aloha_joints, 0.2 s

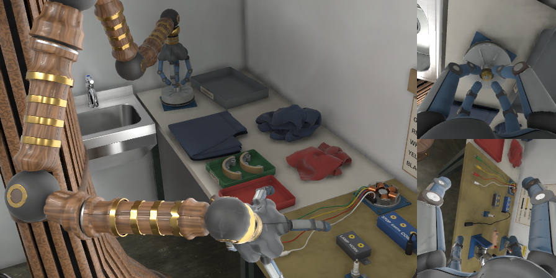R joints -49 -34 79 106 78 -82 -12, 461 -477 206, 48 55 -68, 88 -31 37, 195, tips 0 -110 179, 109 0 179, 0 109 179, -109 0 179. L joints 61 15 4 88 -1 -103 -168, 328 749 104, 0 0 -100, 21 98 0, 41, tips 0 31 179, 30 0 179, 0 -30 179, -30 0 179. Torso joints 581. Base. Camera 219 -1336 962, 10 87 -49, 99 -14 -5
[1.061, 0.258, 0.075, 1.536, -0.015, -1.795, -2.924, 0.21, 0.000, 0.031, 0.179, 0.030, 0.000, 0.179, 0.000, -0.030, 0.179, -0.030, 0.000, 0.179, -0.849, -0.588, 1.374, 1.852, 1.358, -1.429, -0.214, 1.00, 0.000, -0.110, 0.179, 0.109, 0.000, 0.179, 0.000, 0.109, 0.179, -0.109, 0.000, 0.179, 0.581, 0.000, 0.000, 0.000]

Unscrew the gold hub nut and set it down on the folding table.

[1.061, 0.253, 0.076, 1.527, -0.015, -1.776, -2.923, 0.18, 0.000, 0.025, 0.179, 0.024, 0.000, 0.179, 0.000, -0.024, 0.179, -0.024, 0.000, 0.179, -0.848, -0.588, 1.373, 1.850, 1.358, -1.428, -0.216, 1.00, 0.000, -0.110, 0.179, 0.109, 0.000, 0.179, 0.000, 0.109, 0.179, -0.109, 0.000, 0.179, 0.581, 0.000, 0.000, 0.000]
